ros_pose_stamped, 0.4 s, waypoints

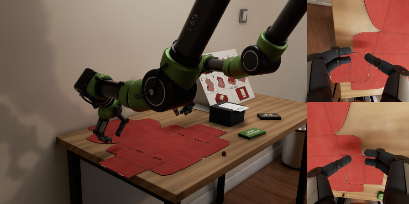R 617 -268 55, 5 12 -99, 1 -99 -12, 28, tips 0 -23 130, 12 22 131, -12 22 131. L 612 104 53, 4 -12 -99, 0 -99 12, 28, tips 0 23 129, 12 -22 131, -12 -22 131. Base. Camera -265 811 501, 67 -69 -27, -72 -70 1
right_pose: {position: {x: 0.6169, y: -0.2676, z: 0.0551}, orientation: {x: -0.998, y: -0.006, z: -0.024, w: 0.059}}
right_gripper: {position: 0.0276}
right_thumb: {thumb_x: 0.0000, thumb_y: -0.0227, thumb_z: 0.1297}
right_index: {index_x: 0.0115, index_y: 0.0220, index_z: 0.1308}
right_middle: {middle_x: -0.0115, middle_y: 0.0219, middle_z: 0.1308}
left_pose: {position: {x: 0.6121, y: 0.1037, z: 0.0530}, orientation: {x: 0.998, y: 0.004, z: 0.022, w: 0.059}}
left_gripper: {position: 0.0282}
left_thumb: {thumb_x: 0.0000, thumb_y: 0.0231, thumb_z: 0.1293}
left_index: {index_x: 0.0115, index_y: -0.0222, index_z: 0.1305}
left_middle: {middle_x: -0.0115, middle_y: -0.0222, middle_z: 0.1305}
base: {forward: 0.0000, left: 0.0000, turn_left: 0.000}

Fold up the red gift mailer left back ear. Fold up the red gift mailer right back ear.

right_pose: {position: {x: 0.6212, y: -0.2650, z: -0.0037}, orientation: {x: -0.998, y: -0.003, z: 0.001, w: 0.061}}
right_gripper: {position: 0.0277}
right_thumb: {thumb_x: 0.0000, thumb_y: -0.0229, thumb_z: 0.1298}
right_index: {index_x: 0.0115, index_y: 0.0220, index_z: 0.1311}
right_middle: {middle_x: -0.0115, middle_y: 0.0220, middle_z: 0.1311}
left_pose: {position: {x: 0.6158, y: 0.1044, z: -0.0039}, orientation: {x: 0.998, y: 0.005, z: 0.000, w: 0.060}}
left_gripper: {position: 0.0283}
left_thumb: {thumb_x: 0.0000, thumb_y: 0.0236, thumb_z: 0.1295}
left_index: {index_x: 0.0115, index_y: -0.0222, index_z: 0.1311}
left_middle: {middle_x: -0.0115, middle_y: -0.0222, middle_z: 0.1311}
base: {forward: -0.0003, left: 0.0000, turn_left: 0.000}
